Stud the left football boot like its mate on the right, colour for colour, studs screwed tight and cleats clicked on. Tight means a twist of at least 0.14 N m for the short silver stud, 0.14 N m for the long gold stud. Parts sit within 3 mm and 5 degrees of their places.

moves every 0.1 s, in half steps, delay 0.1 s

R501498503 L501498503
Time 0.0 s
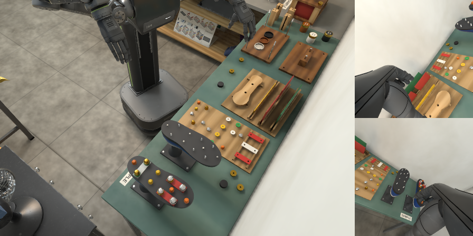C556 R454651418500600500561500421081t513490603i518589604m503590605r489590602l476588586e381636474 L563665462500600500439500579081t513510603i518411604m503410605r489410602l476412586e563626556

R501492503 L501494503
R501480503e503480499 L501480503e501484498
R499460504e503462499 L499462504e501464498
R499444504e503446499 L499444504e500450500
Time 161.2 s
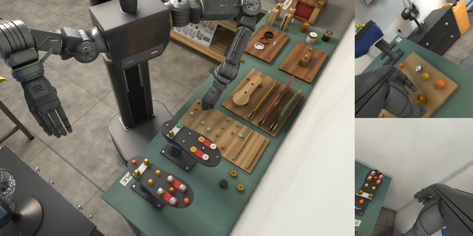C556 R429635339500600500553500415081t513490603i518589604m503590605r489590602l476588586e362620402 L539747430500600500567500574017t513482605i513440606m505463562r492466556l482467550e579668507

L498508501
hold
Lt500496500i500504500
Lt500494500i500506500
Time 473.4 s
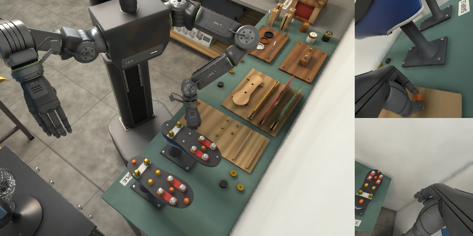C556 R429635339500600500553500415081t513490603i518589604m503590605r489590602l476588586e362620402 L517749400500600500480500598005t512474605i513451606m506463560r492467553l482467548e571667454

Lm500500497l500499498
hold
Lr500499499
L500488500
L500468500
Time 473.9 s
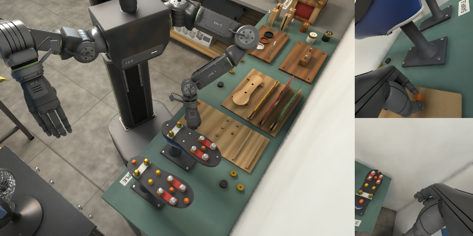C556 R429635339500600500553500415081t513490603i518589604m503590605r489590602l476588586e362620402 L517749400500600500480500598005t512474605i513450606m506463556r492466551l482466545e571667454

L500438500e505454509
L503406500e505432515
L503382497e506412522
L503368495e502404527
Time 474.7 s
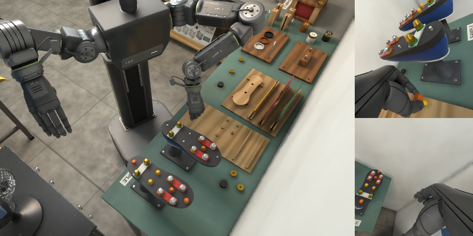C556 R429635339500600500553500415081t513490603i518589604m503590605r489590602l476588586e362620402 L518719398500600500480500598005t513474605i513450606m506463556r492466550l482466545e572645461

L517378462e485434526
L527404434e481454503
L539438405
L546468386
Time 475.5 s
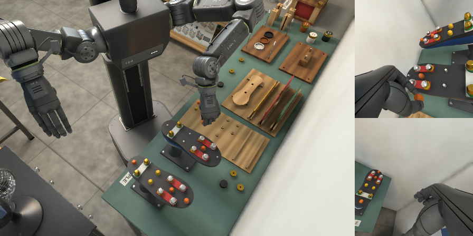C556 R429635339500600500553500415081t513490603i518589604m503590605r489590602l476588586e362620402 L528694372500600501480499598005t513474605i513450606m506463556r492466550l482466545e566635457

L546510391e464536431
L539514408e466536439
L530522431
L522532452
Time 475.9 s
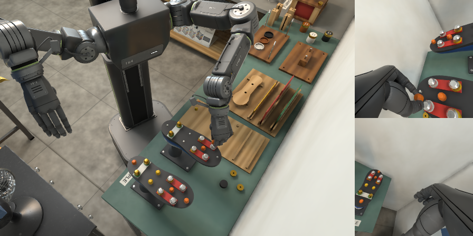C556 R429635339500600500553500415081t513490603i518589604m503590605r489590602l476588586e362620402 L536695353499600501479499598005t513474605i513450606m506463556r492466550l482466545e560640445

L516532473t502492498r500499499
L508522488
hold
hold
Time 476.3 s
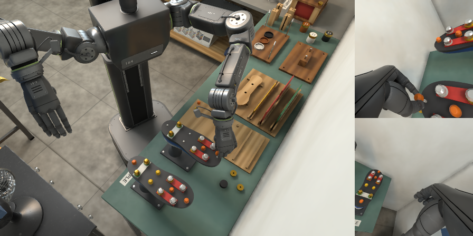C556 R429635339500600500553500415081t513490603i518589604m503590605r489590602l476588586e362620402 L539700346500600500479500598005t513474605i513450606m506463556r492465550l482466545e557644441

hold
L501504502
L503508500
L503512500
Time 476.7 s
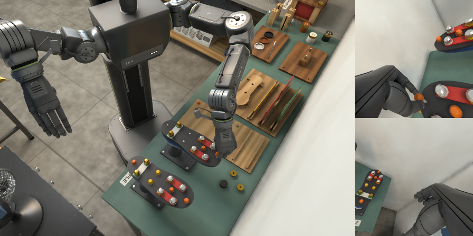C556 R429635339500600500553500415081t513490603i518589604m503590605r489590602l476588586e362620402 L539700346500600500479500598005t513474605i513450606m506463556r492465550l482466545e557644441

L503516503
L503516503
L501516504
L500514503
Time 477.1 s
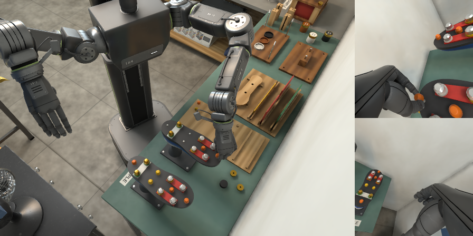C556 R429635339500600500553500415081t513490603i518589604m503590605r489590602l476588586e362620402 L539703346500600500479500598005t513474605i513450606m506463556r492465550l482466545e557646440

L500514503
hold
hold
hold
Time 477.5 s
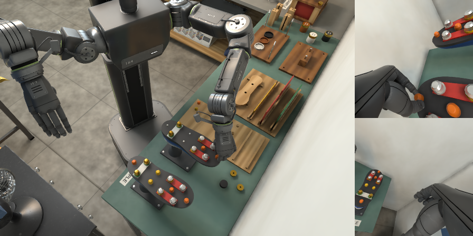C556 R429635339500600500553500415081t513490603i518589604m503590605r489590602l476588586e362620402 L539705346500600500479500598005t514474605i513450606m506463556r492465550l482466545e557647440

hold
Lt501494499i501506499
Lt500498500i500502500
Lt500501500i500499500
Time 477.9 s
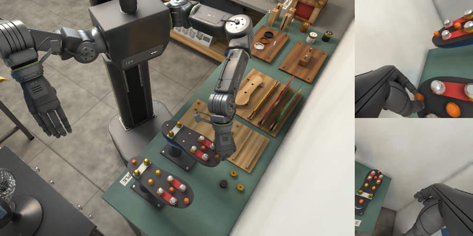C556 R429635339500600500553500415081t513490603i518589604m503590605r489590602l476588586e362620402 L539706346500600500479500598005t514474605i513450606m506463556r492465550l482466545e557647440

Lt500501500
Lt500502499i500498499
L500500503t500502500i500497500
Lt500505500i499493500m500500501r500500501l500500501
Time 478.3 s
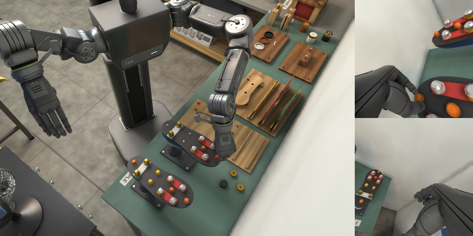C556 R429635339500600500553500415081t513490603i518589604m503590605r489590602l476588586e362620402 L539706346500600500479500598008t513476605i513448606m506463556r492465550l482466545e557647440

Lt500503500m500500502
Lt500501500i500497500r500500503l500500501
Lm500500502l500500501
Lt499499500i500501499l500500501
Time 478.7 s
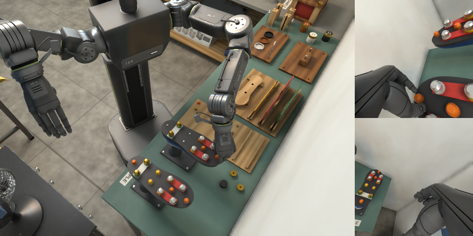C556 R429635339500600500553500415081t513490603i518589604m503590605r489590602l476588586e362620402 L539706346500600500479500598014t513479605i513442606m506463557r492465552l482466546e557647440

L501490504m499500502r500500502l500500501
L501484504t499496500i500505500m499500504r500501503l501501503
L500478503t500494500
L498476504i500505500
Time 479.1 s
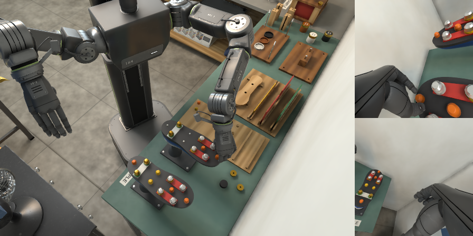C556 R429635339500600500553500415081t513490603i518589604m503590605r489590602l476588586e362620402 L539704346500600500479500598010t512477605i513445606m505463561r492466555l482467549e557647440

Lt500494500i501507500l500500501
Lt500495500i501506500
Lt500495500i501507500
Lt500494500i501506499
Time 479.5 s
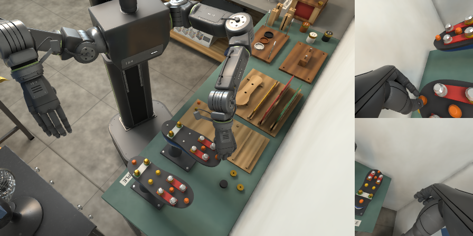C556 R429635339500600500553500415081t513490603i518589604m503590605r489590602l476588586e362620402 L539702346500600500479500598000t513470605i514452606m505463562r492466555l482467550e557646440

Lt500494500
Lt500497499i500505499
Lt501493497i501508497m500500498r500500498l500500498
Lt501495498i501507498m500500497
L500500503r500500497l500500498
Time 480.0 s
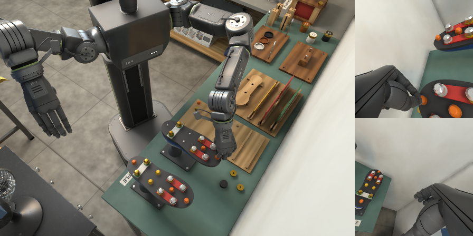C556 R429635339500600500553500415081t513490603i518589604m503590605r489590602l476588586e362620402 L539702346500600500479500598000t513466605i514458605m505463561r492466554l482467549e557646440

L500504503m500500497l500500498
L500508503r500500498
L501510504l500499499
L501510504t501492498i501507498
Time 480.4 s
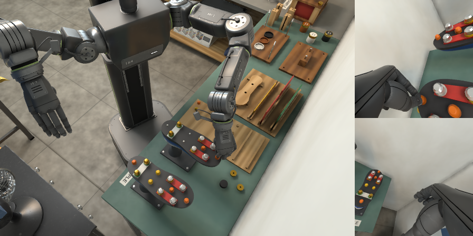C556 R429635339500600500553500415081t513490603i518589604m503590605r489590602l476588586e362620402 L539703346500600500479500598000t513467605i514458605m505463558r492466552l482467547e557646440

L501514504t501489496i502509496m501500498r500499498l500499498
L503518503e498506494
L503522503m500500498r500500498e498506494
L500526503t501491497m500500498r499500498l500499498e498508494
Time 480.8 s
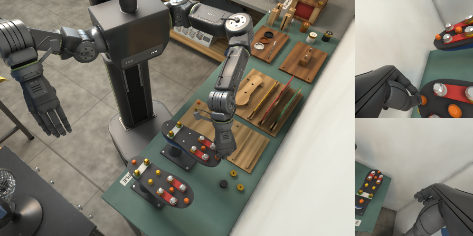C556 R429635340500600500553500415081t513490603i518589604m503590605r489590602l476588586e362620402 L539703346500600499479501598000t512465604i515458605m506463556r492465550l482466545e558646440

L500530503t501493498i500509497r499499498e498510494
L503502500500500500500r500499499
L504500502503500500500l501500501
Lm500500501r500500501
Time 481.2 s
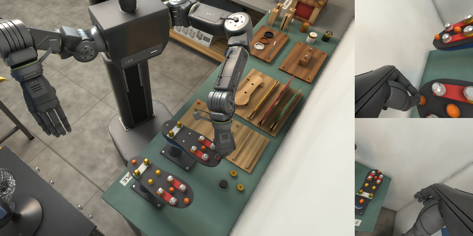C556 R429635340500600500553500415081t513490603i518589604m503590605r489590602l476588586e362620402 L539703346500600499479501598000t511465604i514458605m506463554r492465548l482465543e557646440

L503500503t502492497
hold
Ll500501500
L501500504t502491497
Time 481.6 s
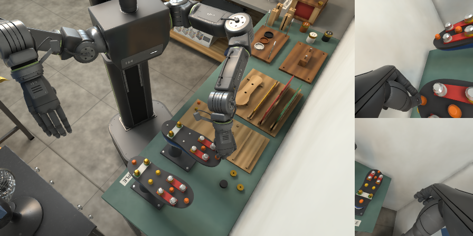C556 R429635339500600500553500415081t513490603i518589604m503590605r489590602l476588586e362620402 L539703346500600500479500598000t512466604i514458605m506463555r492465549l482465545e557646440

L499484511t502495498i501504498m500500501r500500501l500501501
L497466521500502500500t501504500i499494501m500500504r500500502l500500502
L489454552500510500500t501512500i498484501m500500505r500500504l500501503
L481456585500520500500t501512500i498483500m500500505r500501505
L473466613500528500500i499488499m500500504r500502503
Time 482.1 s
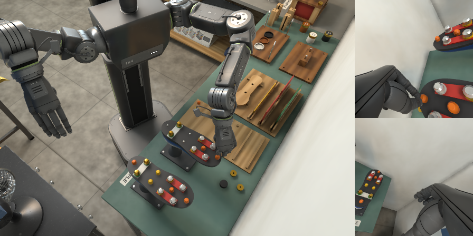C556 R429635339500600500553500415081t513490603i518589604m503590605r489590602l476588586e362620402 L539699349500600500480500598000t512470604i514454606m506463559r492465551l482466547e559643443

L471478631501532502500m500500502r500501503l500500501e557478596
L469488641501532502500t500502500l500500501e554484602
L466496644501532502500r500500501l501500501e549494603
L469522632501534502500l501500502e543512592
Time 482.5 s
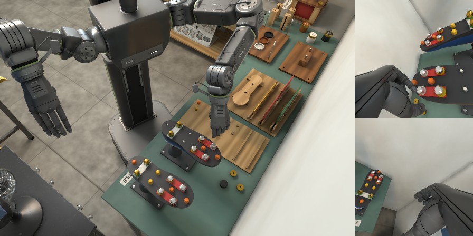C556 R429635339500600500553500415081t513490603i518589604m503590605r489590602l476588586e362620402 L534695368500600499497501600014t513479604i513442605m506463562r492466555l482467548e568639458

L472556614503536500500e539530575
L481592582503538500500e528550542
L489620549501536502500e522562516
L494630524501536502500e513566494
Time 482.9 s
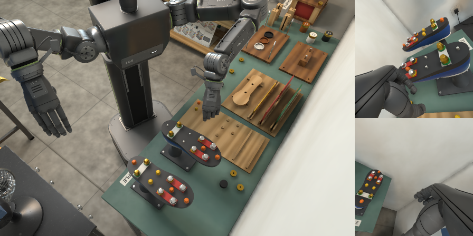C556 R429635339500600500553500415081t513490603i518589604m503590605r489590602l476588586e362620402 L530702387501600499516500599015t513480604i513442605m506463562r492466556l482467550e575643471

L496628514501536502500e507562483
L498610510500530500500
L497592508500522500500
L500576506500512500500
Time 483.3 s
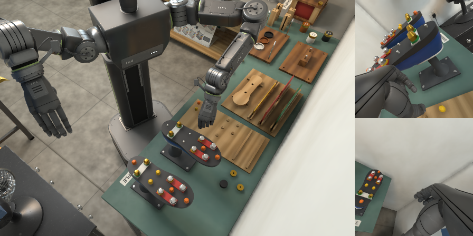C556 R429635339500600500553500415081t513490603i518589604m503590605r489590602l476588586e362620402 L529723390500600500536500593015t513480604i513442605m506463562r492466556l482467550e577653470

L498572504500506500500
L500566503
L500558503
L500540503
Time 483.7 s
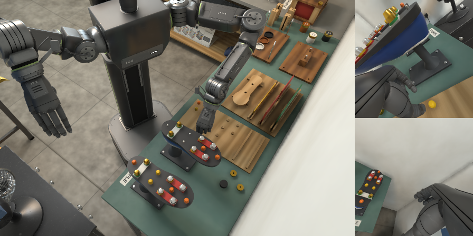C556 R429635339500600500553500415081t513490603i518589604m503590605r489590602l476588586e362620402 L529736390500600500541500591015t513480604i513442605m506463562r492466556l482467550e577660467

L500522503
hold
hold
hold
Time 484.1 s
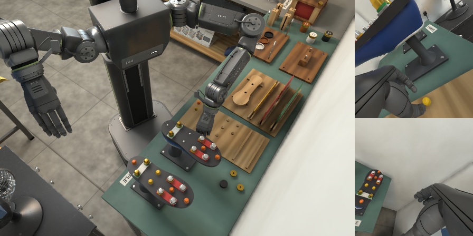C556 R429635339500600500553500415081t513490603i518589604m503590605r489590602l476588586e362620402 L529741391500600500541500591015t513480604i513442605m506463562r492466556l482467550e576664467

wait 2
L498514501
L500528500
L500534500
L500532500
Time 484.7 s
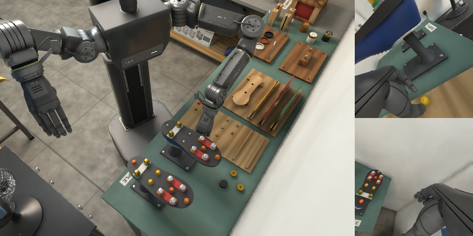C556 R429635339500600500553500415081t513490603i518589604m503590605r489590602l476588586e362620402 L529744390500600500541500591015t513480604i513442605m506463562r492466556l482467550e576665466

L500528500
L500524503
L500516503
Le498500494
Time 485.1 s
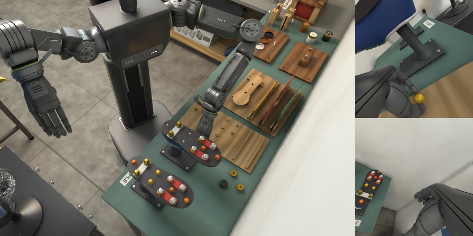C556 R429635339500600500553500415081t513490603i518589604m503590605r489590602l476588586e362620402 L529748390500600500541500591015t513480604i513442605m506463562r492466556l482467550e576669465

hold
Lt500497500i500503500
Lt500495500i500505500
Lt500495500i500505500
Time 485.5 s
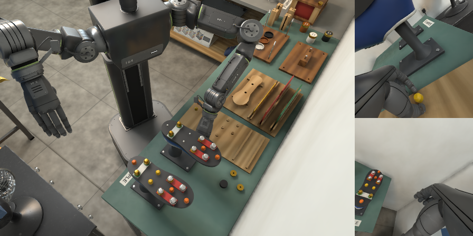C556 R429635339500600500553500415081t513490603i518589604m503590605r489590602l476588586e362620402 L529749390500600500541500591013t513479605i513443605m506463562r492466556l482467550e576669465

Lt500495500i500505500
Lt500496500i501506500
L500500503t500496500i501507500
Lt500495500i501508499
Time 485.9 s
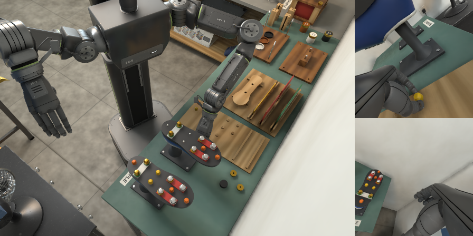C556 R429635339500600500553500415081t513490603i518589604m503590605r489590602l476588586e362620402 L529749390500600500541500591006t513473605i513446606m506463562r492466556l482467550e576668465

Lt500499500i501507499
Lt500495498i501510497m500500499r500500499l500500499
Lt500494498i501511497m500500497r500500497l500500498
Lt501492498i502512497
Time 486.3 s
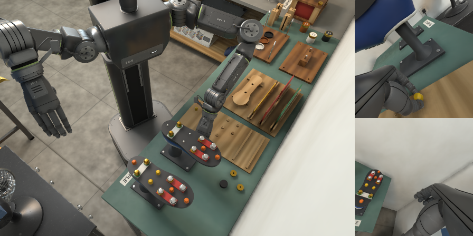C556 R429635339500600500553500415081t513490603i518589604m503590605r489590602l476588586e362620402 L529749390500600500541500591004t513472605i513448607m506463562r492466555l482467550e576668465

Lm500500497r500500497l500500498
Lm500500497l500500498
Lr500500498
Lm500500498r500499498l500499498
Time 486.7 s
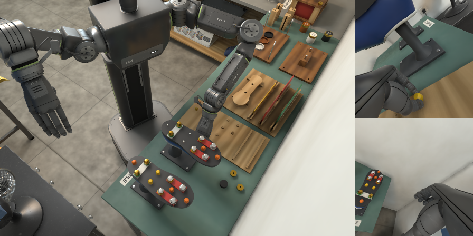C556 R429635339500600500553500415081t513490603i518589604m503590605r489590602l476588586e362620402 L529749390500600500541500591004t513472605i513449607m506463557r492466552l482467547e576668465

hold
hold
L500480503
L500454503
L500416503
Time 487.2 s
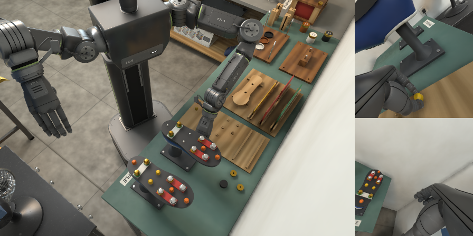C556 R429635339500600500553500415081t513490603i518589604m503590605r489590602l476588586e362620402 L529748390500600500541500591004t513472605i513449607m506463556r492466550l482466545e576668465

L498388501
L498370501e504418523
L498362501e500414524
L498358501e496422522
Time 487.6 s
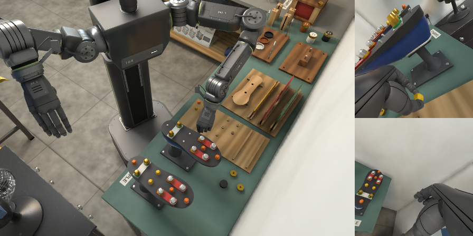C556 R429635339500600500553500415081t513490603i518589604m503590605r489590602l476588586e362620402 L529729390500600500541500591004t513473605i513449607m506463556r492466550l482466545e577658468

L497358500e494430524
L492360494e490436516
L486366483e484442500
L466396455e472450461
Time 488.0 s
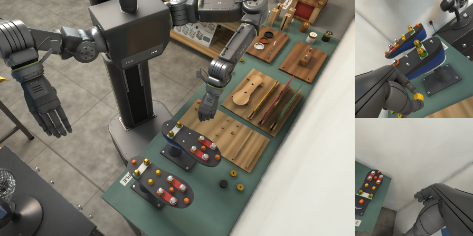C556 R429635339500600500553500415081t513490603i518589604m503590605r489590602l476588586e362620402 L528706389500600500541500591004t513473605i513449607m506463556r492466550l482466545e576646472

L446432425e459462422
L430468401e447478393
L425490393e439490386
L430506401t502492498i501509497r500499499
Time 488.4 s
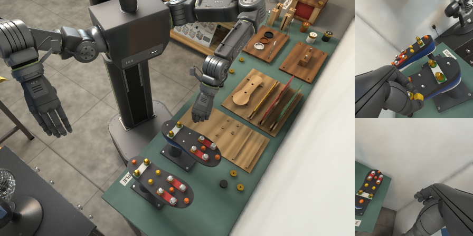C556 R429635339500600500553500415081t513490603i518589604m503590605r489590602l476588586e362620402 L520695377500600501541499591004t513473605i513449607m506463556r492466550l482466545e570638462

L442516418
L459526443
L474532464
L487526482
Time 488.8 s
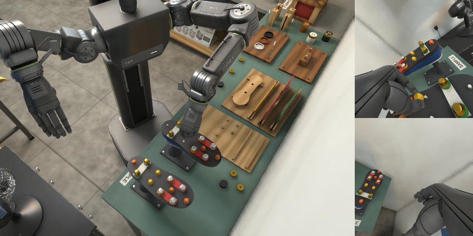C556 R429635339500600500553500415081t513490603i518589604m503590605r489590602l476588586e362620402 L510698363500600501541499591004t514473605i513450606m506463556r492465549l482466545e561639447

L495516494
hold
hold
hold
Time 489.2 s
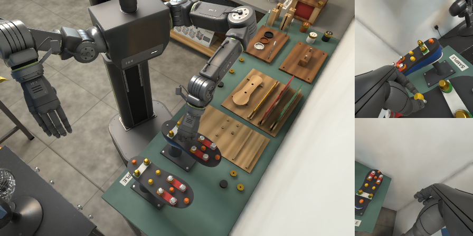C556 R429635339500600500553500415081t513490603i518589604m503590605r489590602l476588586e362620402 L509700361500600500541500591004t514473605i513450606m506463556r492465549l482466545e559641444

L503504503
L504508502
L504512502
L503514503
L503514503
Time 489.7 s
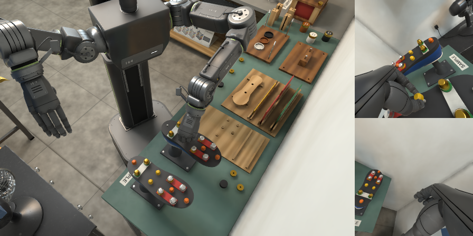C556 R429635339500600500553500415081t513490603i518589604m503590605r489590602l476588586e362620402 L509702361500600500541500591004t514473605i513450606m506463556r492465549l482466545e559642444

L500516503
L500516503
L500514503
hold
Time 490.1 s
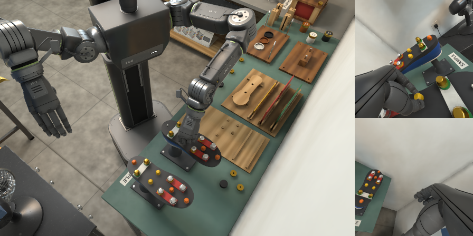C556 R429635339500600500553500415081t513490603i518589604m503590605r489590602l476588586e362620402 L509704361500600500541500591004t514473605i513450606m506463556r492465549l482466545e560643443

hold
L500500503
hold
hold
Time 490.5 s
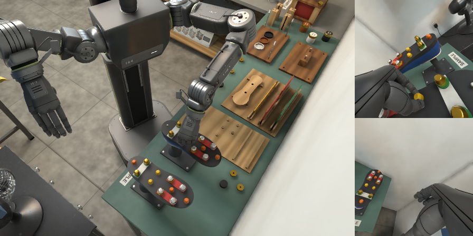C556 R429635339500600500553500415081t513490603i518589604m503590605r489590602l476588586e362620402 L510706361500600500541500591004t514473605i513450606m506463556r492465549l482466545e560644443

Lt500496499i501504499
Lt500499500i500500501
Lt500501500i500499500
Lt500502500i500499499
